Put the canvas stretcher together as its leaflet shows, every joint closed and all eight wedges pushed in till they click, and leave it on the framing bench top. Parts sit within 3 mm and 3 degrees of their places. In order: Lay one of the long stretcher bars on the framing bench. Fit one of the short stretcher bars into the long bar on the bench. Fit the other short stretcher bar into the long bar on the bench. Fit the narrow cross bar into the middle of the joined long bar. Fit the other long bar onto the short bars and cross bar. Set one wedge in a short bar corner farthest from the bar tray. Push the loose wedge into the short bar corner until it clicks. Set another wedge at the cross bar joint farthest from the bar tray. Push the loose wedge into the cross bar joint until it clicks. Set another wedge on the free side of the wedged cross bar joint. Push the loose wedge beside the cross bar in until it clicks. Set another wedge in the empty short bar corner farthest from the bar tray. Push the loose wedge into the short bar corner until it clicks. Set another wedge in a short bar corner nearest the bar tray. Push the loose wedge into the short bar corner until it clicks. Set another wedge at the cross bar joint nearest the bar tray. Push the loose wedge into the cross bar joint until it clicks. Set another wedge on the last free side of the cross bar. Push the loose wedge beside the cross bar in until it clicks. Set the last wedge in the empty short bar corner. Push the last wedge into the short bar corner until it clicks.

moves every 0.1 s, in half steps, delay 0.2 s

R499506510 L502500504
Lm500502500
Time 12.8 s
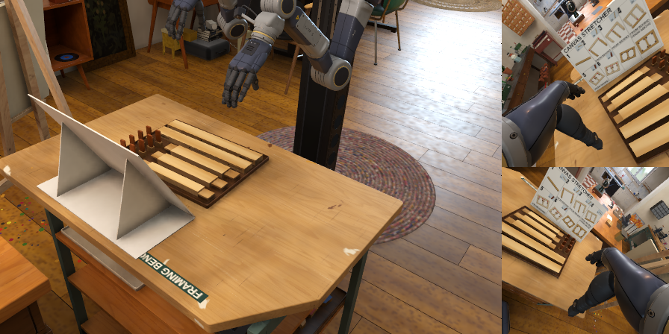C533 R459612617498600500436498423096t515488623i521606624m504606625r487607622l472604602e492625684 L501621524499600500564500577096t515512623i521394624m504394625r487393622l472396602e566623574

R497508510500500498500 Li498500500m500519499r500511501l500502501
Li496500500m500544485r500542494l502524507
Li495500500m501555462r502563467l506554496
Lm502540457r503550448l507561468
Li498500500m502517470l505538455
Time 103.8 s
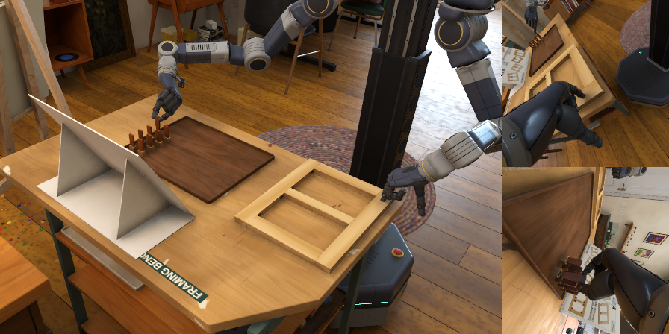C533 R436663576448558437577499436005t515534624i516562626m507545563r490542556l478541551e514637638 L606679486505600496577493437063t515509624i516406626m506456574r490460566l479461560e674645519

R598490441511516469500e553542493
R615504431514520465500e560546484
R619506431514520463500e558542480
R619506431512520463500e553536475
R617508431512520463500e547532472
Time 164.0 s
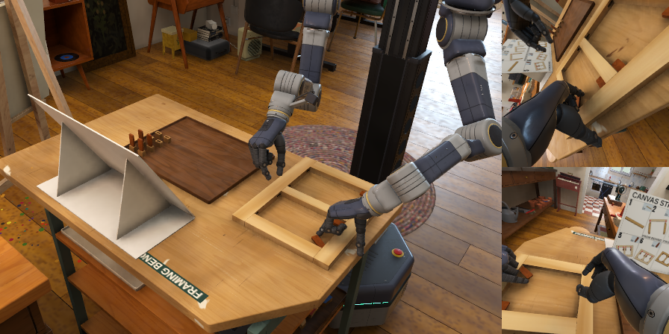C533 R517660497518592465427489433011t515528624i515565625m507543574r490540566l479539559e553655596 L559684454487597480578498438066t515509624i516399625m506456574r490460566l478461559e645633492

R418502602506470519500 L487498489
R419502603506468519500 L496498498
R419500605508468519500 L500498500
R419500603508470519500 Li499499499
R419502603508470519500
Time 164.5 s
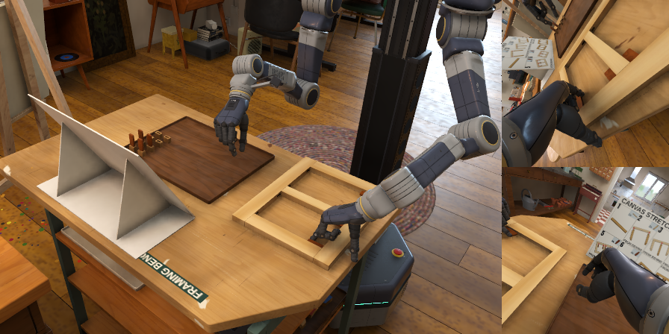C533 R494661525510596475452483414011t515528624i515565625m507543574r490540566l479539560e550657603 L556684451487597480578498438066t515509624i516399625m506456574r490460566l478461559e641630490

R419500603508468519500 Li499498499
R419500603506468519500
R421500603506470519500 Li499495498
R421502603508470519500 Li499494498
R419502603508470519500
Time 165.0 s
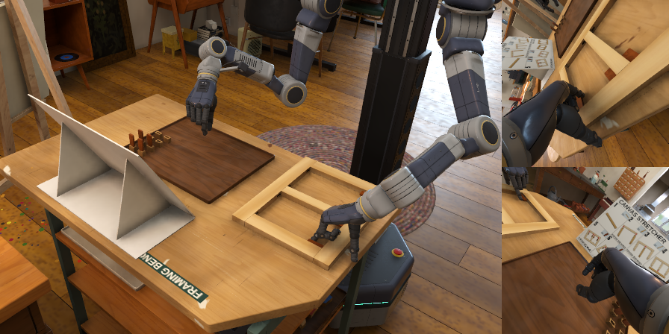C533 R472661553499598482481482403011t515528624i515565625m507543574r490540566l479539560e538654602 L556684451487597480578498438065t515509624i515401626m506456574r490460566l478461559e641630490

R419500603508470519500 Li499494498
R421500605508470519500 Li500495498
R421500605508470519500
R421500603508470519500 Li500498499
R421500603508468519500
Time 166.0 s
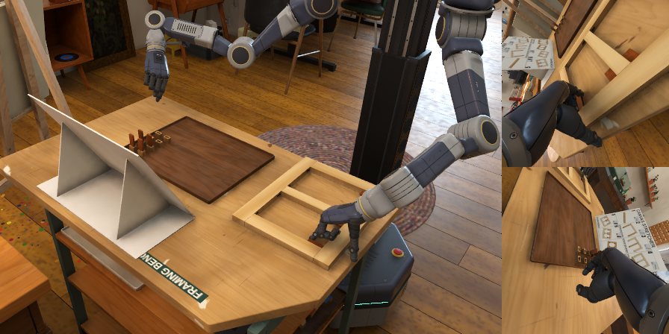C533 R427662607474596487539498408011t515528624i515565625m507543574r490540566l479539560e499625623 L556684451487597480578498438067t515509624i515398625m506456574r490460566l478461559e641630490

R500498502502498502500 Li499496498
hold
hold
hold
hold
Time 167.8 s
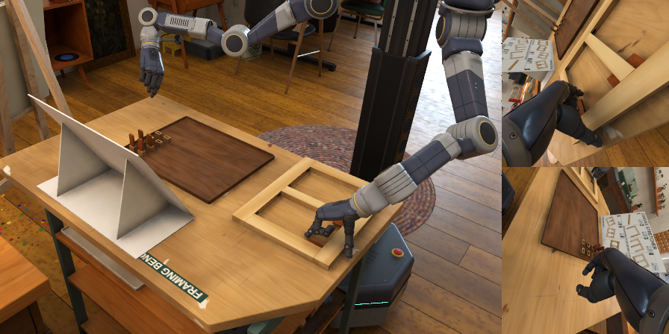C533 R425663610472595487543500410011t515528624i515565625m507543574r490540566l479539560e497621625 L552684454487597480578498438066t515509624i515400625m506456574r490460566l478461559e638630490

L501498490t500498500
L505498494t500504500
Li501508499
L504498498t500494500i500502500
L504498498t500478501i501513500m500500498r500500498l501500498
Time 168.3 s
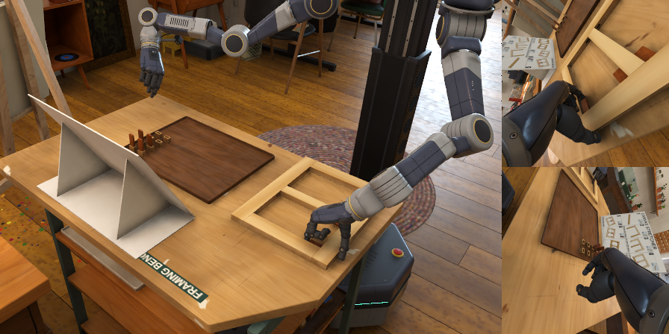C533 R425663610472595487543500410011t515528624i515565625m507543574r490540566l479539560e497621625 L551684451487597480578498438058t515506624i515410626m506456574r490460566l478461559e636629489

L504498498502498502500t501464499i502526498m500500497r500500497l501500497
L504498498t502459494i503536493m500500497r500500497
L504498500502500502500i503536492m500500497r500500497l501500497
Lt503461493i504538491m500500497r500500497
L502498500500500502500i504538491m500500497r500500497l500500498
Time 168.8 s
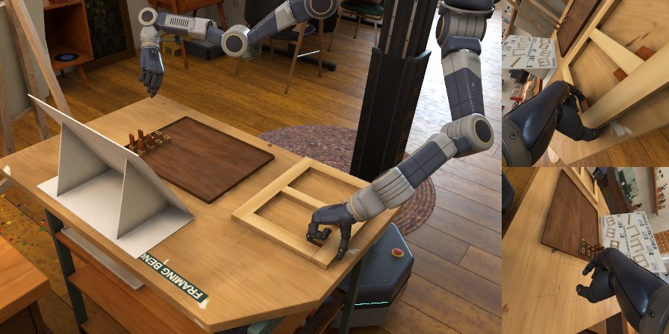C533 R425663610472595487543500410011t515528624i515565625m507543574r490540566l479539560e497621625 L551684450486597481579499439043t514494625i515416626m506456571r490460563l479461557e636629489

Lm500500497r500500497l500500498
Lm500500497r500500497l500500498
Lt502473497i502528496r500500499
Lt501492500i501508500m500500501r500500501l500500501
Lt500501500i500499500m500500502
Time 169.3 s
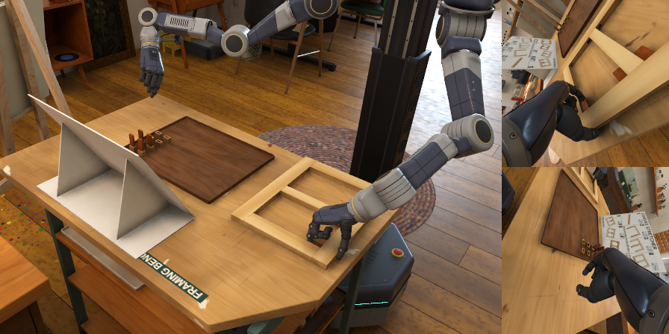C533 R425663610472595487543500410011t515528624i515565625m507543574r490540566l479539560e497621625 L551684450485597481579500438043t515494625i515416626m506456566r491460559l479461553e636629489

L502498502t500502500i500498500
Lt500503500i500497500
Lt500503500i500495500m500500501r500500501
Lt500513499i500485499m500500503r500500502l500500502
Lt500511499i500488499m500500505l500500504
Lt500507499i500491499m500500505r500500502
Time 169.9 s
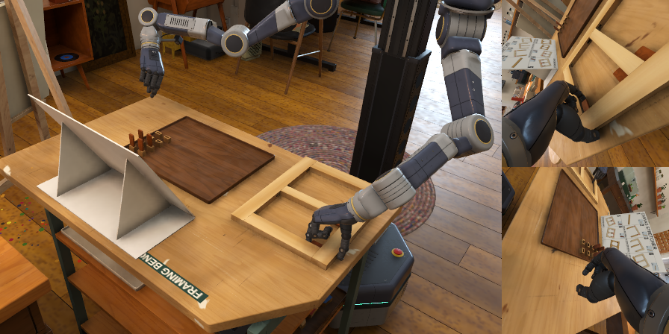C533 R425663610472595487543500410011t515528624i515565625m507543574r490540566l479539560e497621625 L551684451485597481579500438052t515499625i515410626m506456568r491460561l479461554e636629490

Lr500500502
Lr500500502l500500502
Lm500500501r500500502
hold
Lr500500502
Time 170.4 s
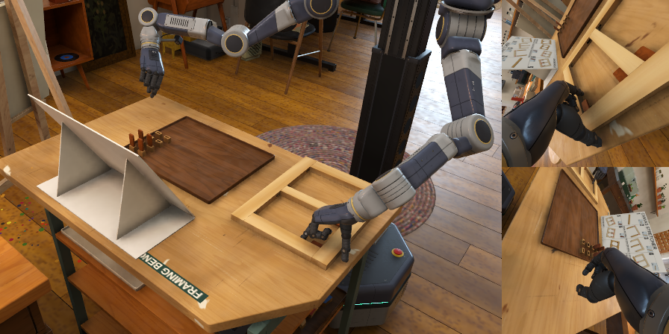C533 R425663610472595487543500410011t515528624i515565625m507543574r490540566l479539560e497621625 L551684451485597481579500438067t515509624i515397625m506456574r491460565l478461559e636629490

L502498502
L502492502
L502480500
L502452500e506482484
L502424500
L504412500
L504422500
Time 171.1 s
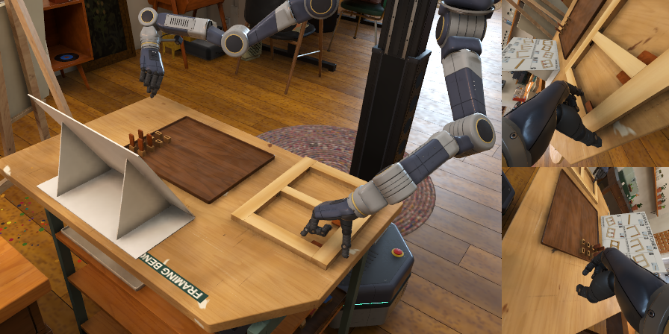C533 R425663610472595487543500410011t515528624i515565625m507543574r490540566l479539560e497621625 L550677451485597481579500438067t515509624i515397625m506456574r491460566l478461559e638627487

L504454500
L502484500
hold
hold
B500499499
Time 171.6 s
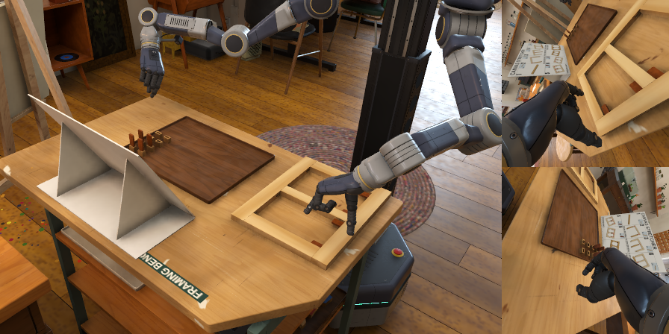C533 R425663610472595487543500410011t515528624i515565625m507543574r490540566l479539560e497621625 L551663451485597481579500438067t515509624i515397625m506456574r491460566l478461559e639623485

B502492490
B504479475
B505465459
B506454447
B507447439
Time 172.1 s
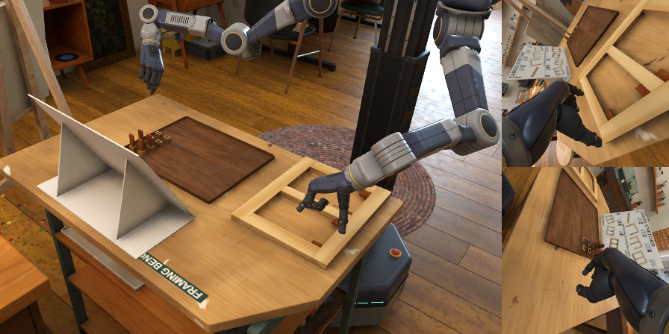C533 R422661622471595489538501408011t515528624i515565625m507543574r490540566l479539560e492621637 L540664456483597482576501435067t515509624i515397625m506456574r491460566l478461559e624624488

B507445436
B505446437
B504451444
B503459457
B501472472
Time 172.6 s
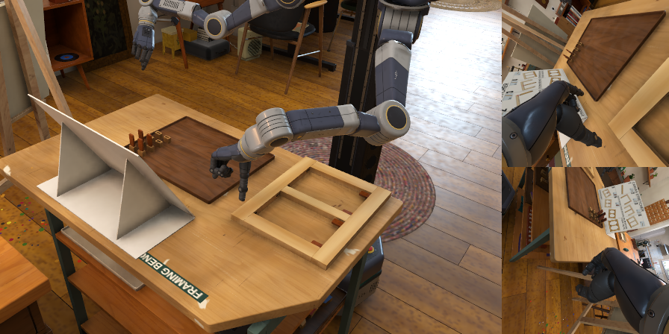C533 R407662680470595496516501401011t515528624i515565625m507543574r490540566l479539560e482622681 L483665491481597487558501419067t515509624i515397625m506456574r491460566l478461559e576624504

B501487486
hold
hold
hold
hold
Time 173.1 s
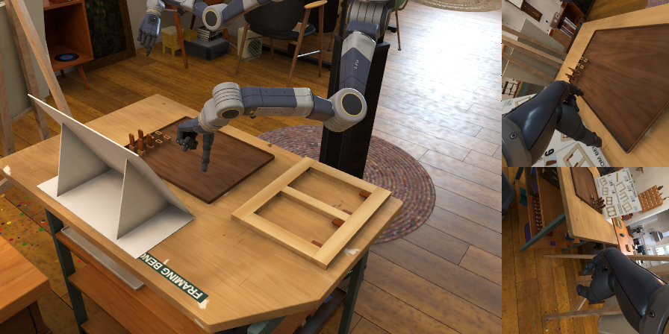C533 R407662703469595497509500400011t515528624i515565625m507543574r490540566l479539560e481622693 L471663510479597487553500415067t515509624i515397625m506456574r491460566l478461559e567625512

hold
hold
L505498507
hold
hold
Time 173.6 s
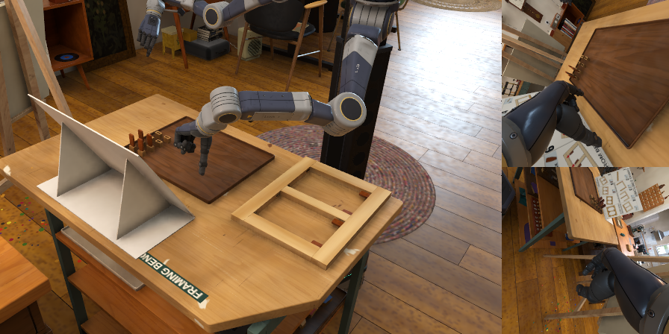C533 R407662703469595497508500400011t515528624i515565625m507543574r490540566l479539560e481621693 L469663509479597487552500415067t515509624i515397625m506456574r491460566l478461559e565624511

R510502443500494500500 L478502556487492513500t501497501i500502501 B500500500
R519504385500486500500 L451500612475482528500t501487501i500511501
R526508362500484500500 L443500633471480533500t500487500i500512500
R528504362498484500500 L443498631471480533500t500490500i500511500
R530504362498484498500 L443500631471480533500t500491499i500510499
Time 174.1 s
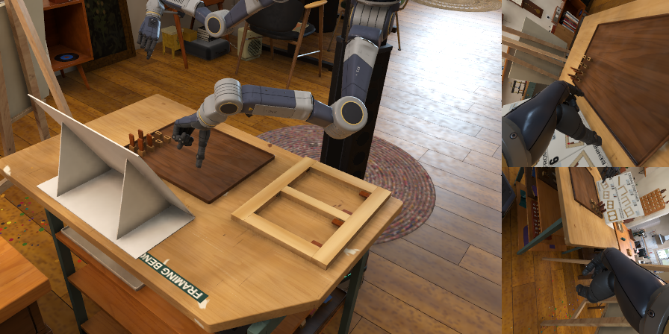C533 R410662686469595496515501401011t515528624i515565625m507543574r490540566l479539560e484633681 L462663523469591474560498420055t516501625i515405626m506456574r491460566l478461559e567632516

R527504366498484498500 L443500629471480533500t500488500i500512500
R525504368498484500500 L445500629471482533500t500488500i500512500
R525502370498484500500 L445502625473482531500t500489500i500512500e444518575
R525502368498484500500 L451512594477486526500t500491500i500512500
R526502364498484500500 L459524552484492519500t500491500i500505500
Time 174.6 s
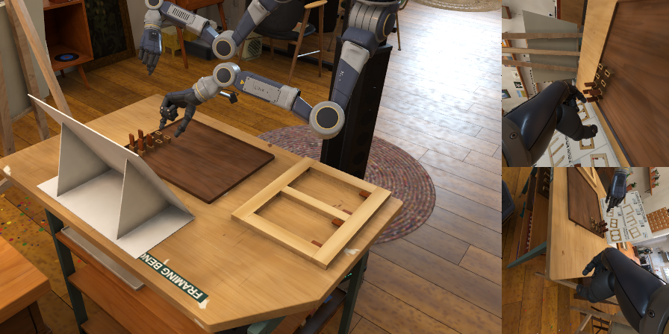C533 R418662649470595492529501404011t515528624i515565625m507543574r490540566l479539560e490642665 L446662554453569445574498433029t515484625i515423625m506456574r491460566l478461559e554640535

R528504362500484500500 L469536511491496511500t500493500i500505500
R527502366500486500500 L475540487t500496500
R519502409498490500500 L485532484t500498499i500504499
R507502469 L493516493t500489497i501512497m500500498r499499498l501500499
R502500502 L498506502t500497499i500503499m500501500r499499500l501500500
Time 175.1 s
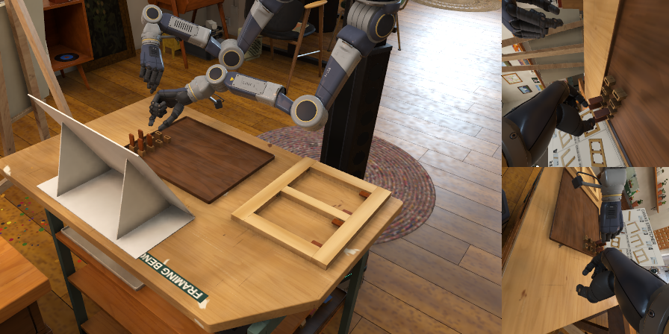C533 R425662612472595488542501409011t515528624i515565625m507543574r490540566l479539560e493644653 L436669560449557436578500438014t515473625i515433625m506456574r491460566l478461559e550641542

Lt501492498i501507498m500500498r500499498l500500499
Lt500505502i499494502m500500501r500500501l500500501
hold
hold
L502502502
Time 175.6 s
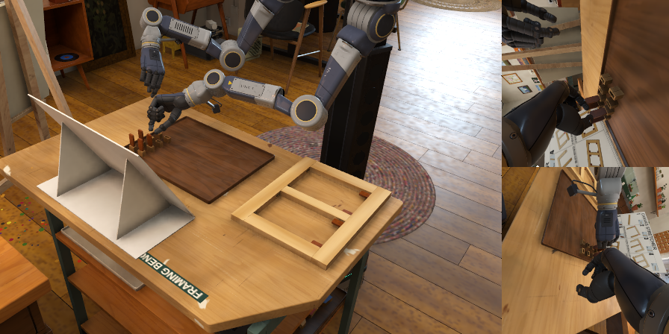C533 R425662610472595487543500410011t515528624i515565625m507543574r490540566l479539560e493644653 L435670560449557436578500438006t516468624i516438625m506457573r490460565l479461559e550641542

hold
R499504508
hold
hold
R502502504
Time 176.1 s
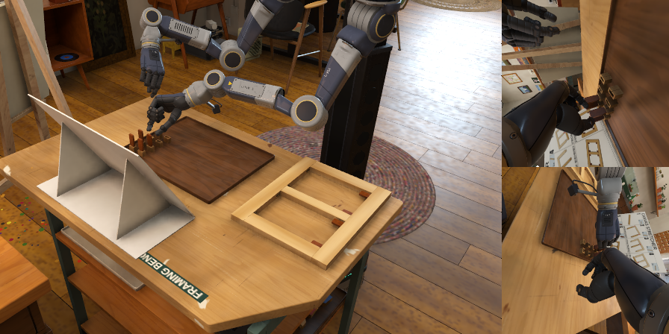C533 R425663611472595487543500410011t515528624i515565625m507543574r490540566l479539560e493644654 L435670560449557436578500438011t515472625i515435626m506457574r490460566l479461560e550641541

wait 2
L498504500500502500500
L493510493500504498500
L491514489
L491516489
L493512493
L496506498
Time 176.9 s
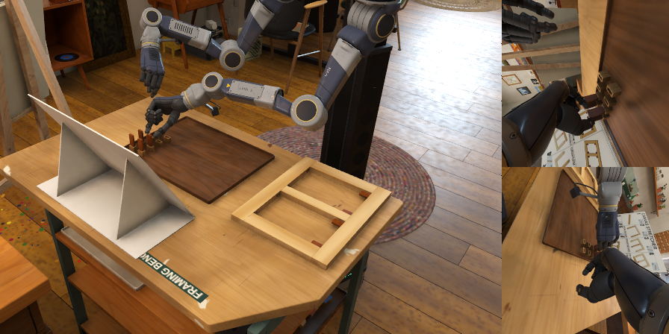C533 R425663611472595487543500410011t515528624i515565625m507543574r490540566l479539560e493644654 L433672557448558437577500436012t515472625i515435626m506457574r490460566l479461560e549640541

hold
hold
Lt500493500i500506500
hold
Li501506500
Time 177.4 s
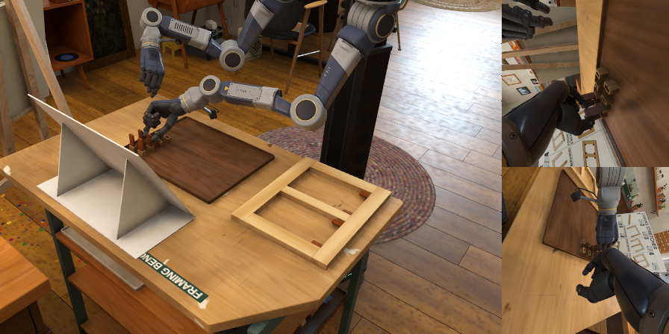C533 R425663611472595487543500410011t515528624i515565625m507543574r490540566l479539560e493644654 L432673556448558437577500436010t515471625i515436626m506457574r490460566l479461560e549640541

Lt500495498i501505498r500500499l500500499
Lt501491497i502509497m500500497r500500497l500500497
Lt501490496i501510496l501500497
Lt501489497i501511497m500500497r500500497
Lm500500497r500500497l501499497
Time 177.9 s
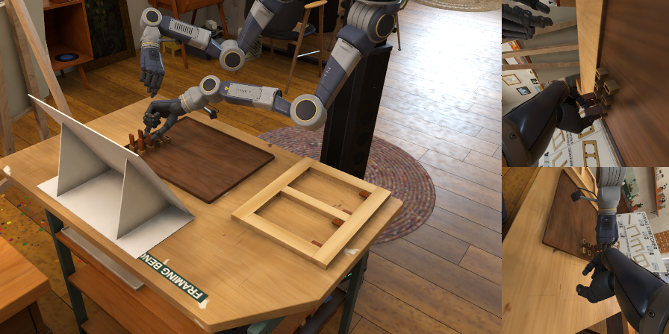C533 R425663611472595487543500410011t515528624i515565625m507543574r490540566l479539560e493644654 L432673556448558437577500436005t515467624i516439625m506456572r490460564l479461557e549640541

Lt501489497i502511497m500500497
Li502511496m500500497r500500497l500500498
Lm500500497r500499497l500500498
Lm500500497l500500498
hold
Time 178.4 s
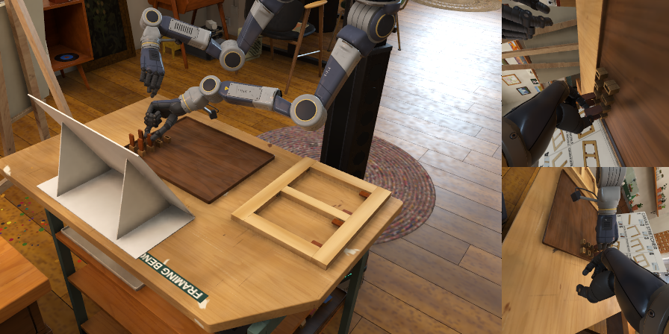C533 R425663611472595487543500410011t515528624i515565625m507543574r490540566l479539560e493644654 L432673556448558437577500436005t515467624i516439625m506456568r490460560l479460554e549640541

Lm500500497r500499498l500499498
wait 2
Lm500499499r499499499l500499499
L499502506
L499504508
hold
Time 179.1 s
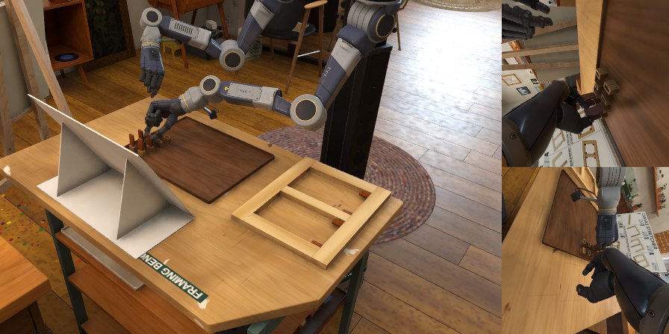C533 R425663611472595487543500410011t515528624i515565625m507543574r490540566l479539560e493644654 L432673556448558437577500436005t515467624i516439625m507456563r490458556l478458551e549640541

hold
L502496504
L502468504
L502434504
L502418504
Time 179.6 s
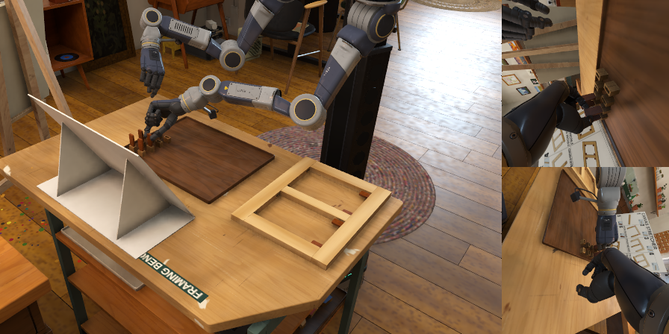C533 R425663611472595487543500410011t515528624i515565625m507543574r490540566l479539560e493644654 L432672557448558437577500437005t515467624i516439625m507455563r490458556l478458551e548639540

L502422504
L502454504e488478479
hold
L500500502
hold
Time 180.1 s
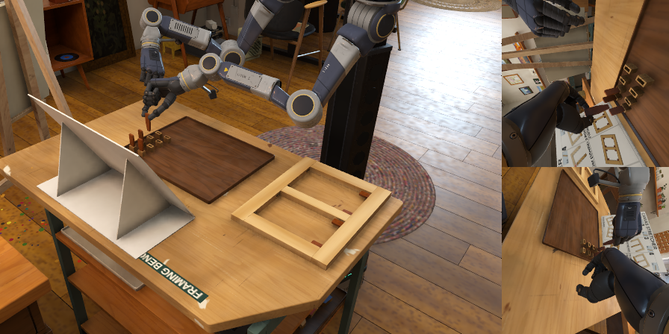C533 R425663611472595487543500410011t515528624i515565625m507543574r490540566l479539560e493644654 L432655557448558437577500436005t515467624i516439625m507455563r490458556l478458551e545635536

B500501501
B499505509
L504502504t502488497r500499499 B497514525
B495524542
B493532554
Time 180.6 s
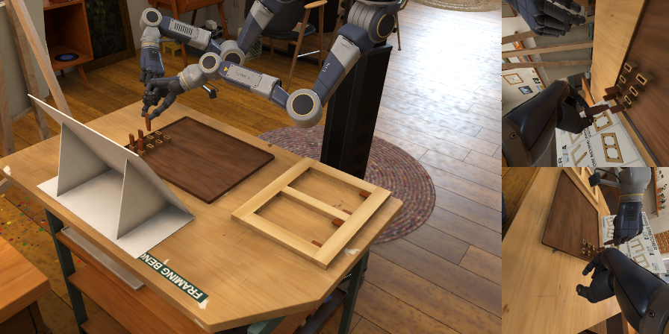C533 R426663607473595486545500410011t515528624i515565625m507543574r490540566l479539560e494644649 L434655553450558436578499438005t515467624i516439625m507455563r490458556l478458551e550635533

B492537561
B491538565
B491535563
B490529555
B492521540
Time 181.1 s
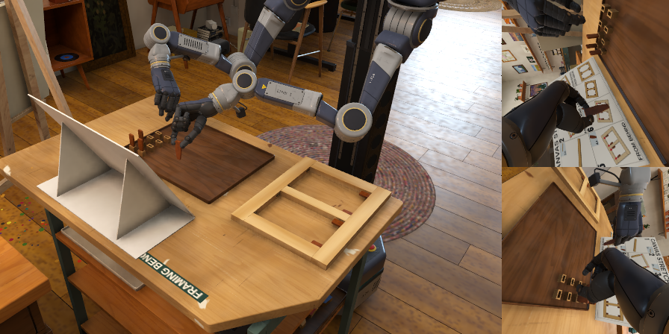C533 R448662560476595481563500422011t515528624i515565625m507543574r490540566l479539560e505644615 L468655509465558426590500457005t516467625i516439625m507455563r490457556l478458551e586635515

B496513524
hold
L498502498500500500500
hold
hold
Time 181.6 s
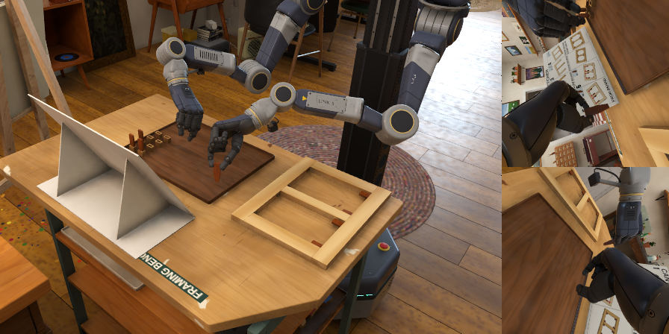C533 R461663541478595479571500429011t515528624i515565625m507543574r490540566l479539560e510643603 L486656493472558423594500466005t516467625i516439625m507455563r490457556l478458551e600634511

L504498500
hold
hold
hold
hold
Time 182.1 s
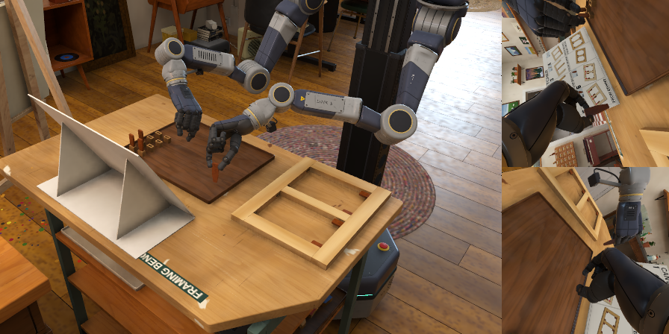C533 R460663542478595478571500429011t515528624i515565625m507543574r490540566l479539560e510644603 L485656493472558423594500466005t516467625i516439625m507455563r490457556l478458551e599634511

R540498504504498498500t500494500i500506500 L539502512524492500500
R576498507509496495500t500485500i500515500 L576508520548482501500
R592498509511496495500t500478500i500522500 L592508521556478502500
R592500509513498495500t500474500i500525500 L592510521556478502500
R590502509513496495500t500477499i500523499 L590512521556478500500
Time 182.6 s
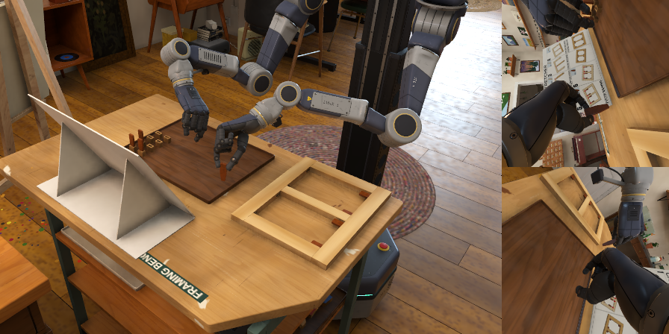C533 R470663543481596482572501431026t515519625i515576626m507543574r490540566l479539560e516648605 L495658496478573436596507474005t516467625i516439625m507455563r490457556l478458551e608640513

R588500509511496493500t500485499 L590512521558478500500
R586500508511496493500 L590514521558478500500
R588500509511496493500 L592514521556478500500
R588500509511496493500 L592514521556480500500
R588500509511496495500 L592516521558480500500
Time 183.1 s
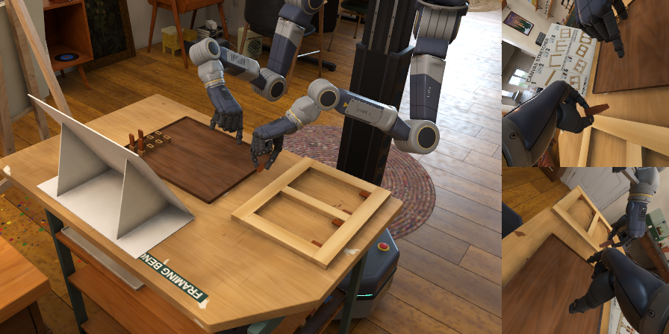C533 R494664546486599492574505433067t515491624i515603625m507543574r490540566l479539560e527653608 L520662504485596478599516501005t516467625i516439625m507455563r490457556l478458551e624651524

R587502511511496495500 L592518521559480498500
R587502511511496493500 L590518521557480498500
R586506506511496493500 L590520521556478500500
R583512498511498495500 L586524521554480499500
R574528483506498497500 L568534519542486498500
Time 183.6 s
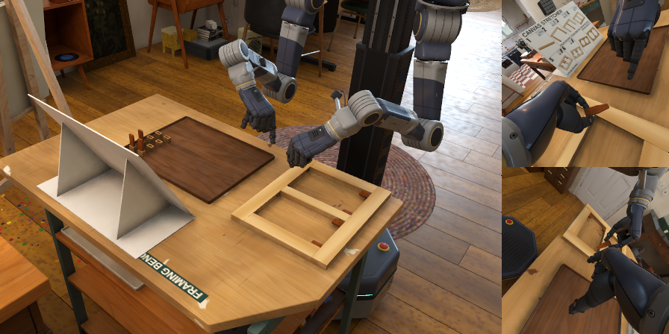C533 R518664549491600501577508437067t515491624i515603625m507543574r490540566l479539560e536656612 L544667511483595527596509527005t516467625i516439625m507455563r490457556l478458551e633658546

R565546472 L547546515528492499500
R547554472500500498500 L527556511514496499500
R528552481 L513556509
R513540491 L503542506
R504526498 L502526502
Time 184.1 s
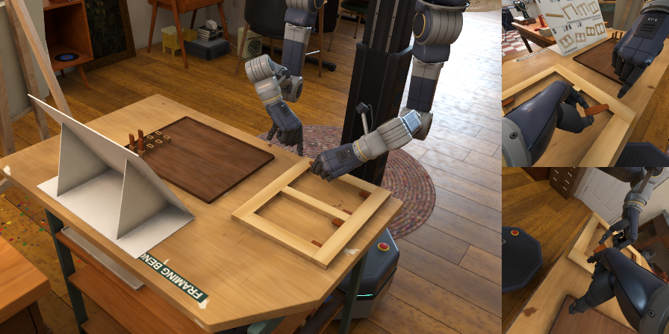C533 R535675543493600506578509438067t515491624i515603625m507543574r490540566l479539560e541657616 L557678516479584551593501537005t516467625i516439625m507455563r490457556l478458551e632658561

L502512500
R500502502
hold
hold
hold
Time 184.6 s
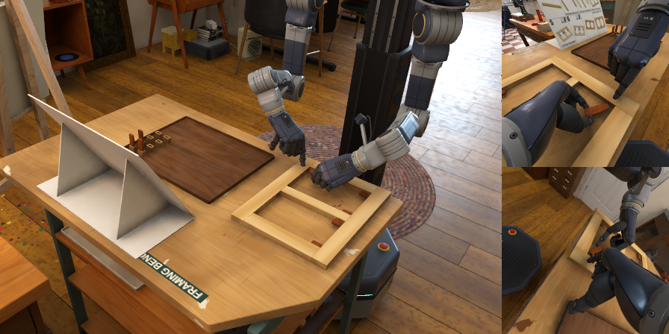C533 R536679543493600505578508438067t515491624i515603625m507543574r490540566l479539560e542658617 L558683517479584551593500537005t516467625i516439625m507455563r490457556l478458551e632658562

hold
hold
L502496500
Ri501499500 L502496498
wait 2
Ri500498501
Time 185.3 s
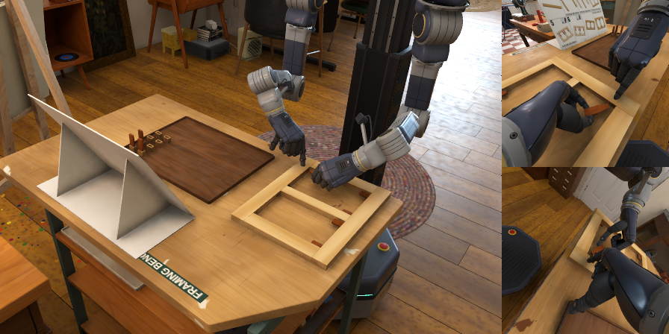C533 R536679543493600505578508438067t515491624i515603624m507543574r490540566l479539560e542658617 L558683516479584551593500537005t516467625i516439625m507455563r490457556l478458551e632658562

L500500504
L497504508500502496500
L493508513503506492500
L491506513503506494500
L493502513
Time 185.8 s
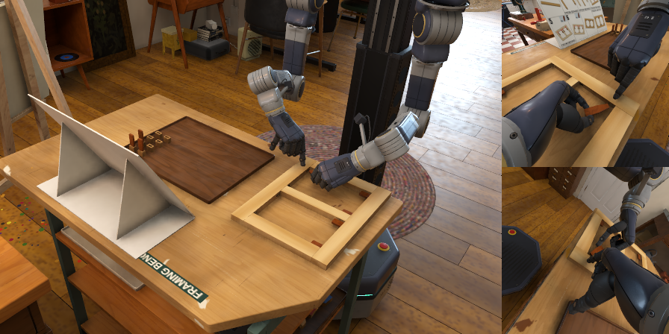C533 R536679543493600505578508438067t515491624i515603625m507543574r490540566l479539560e542658617 L557684517483584552593497536005t516467625i516439625m507455563r490457556l478458551e632658561

L495500508
hold
L500498502
hold
Lt502488496i501510497
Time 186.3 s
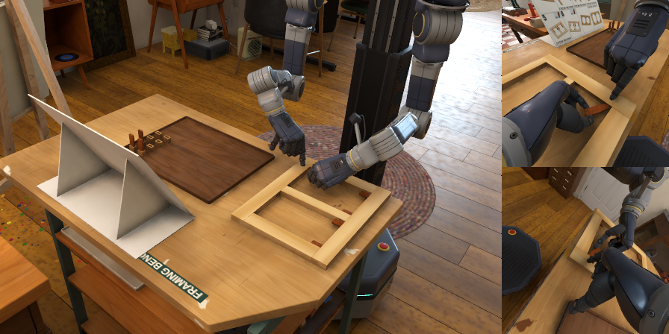C533 R536679543493600505578508438067t515491624i515602625m507543574r490540566l479539560e542658617 L556684519484584552594496534005t516467625i516439625m507455563r490457556l478458551e632658560

hold
hold
L497500506502500496500
L495500512505500492500
L495498512
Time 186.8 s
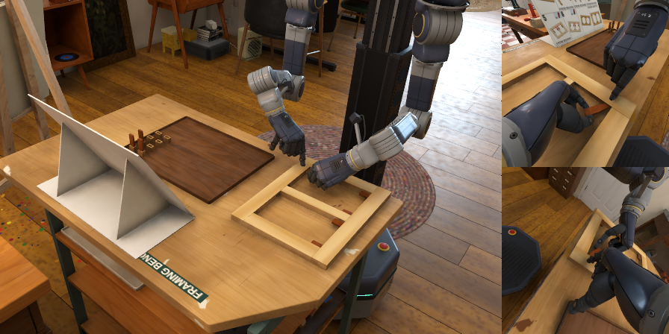C533 R536679543493600505578508438067t515491624i515602625m507543574r490540566l479539560e542658617 L555684519485583553594495534005t516466624i515439625m507455563r490457556l478458551e632658560

L495498512502500498500
hold
Ri500501500 Lt500492498i501508498
L500500500t500497499i500503499
Lt500501500i500499500
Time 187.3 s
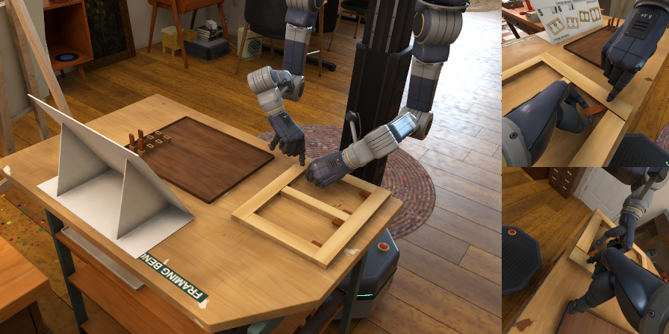C533 R536679543493600505578508438066t515491624i515601625m507543574r490540566l479539560e542658617 L554684521487583555594492534005t516467624i515438625m507455563r490457556l478458551e633658559

L500498500t501502500i500498500
Ri500502499 L500498500t501503500i500497500
Li500497500
L500496500t500503500i500498500m500500502r500501501l500501501
Ri500504499 L504476498t499502500m500500504r500501502
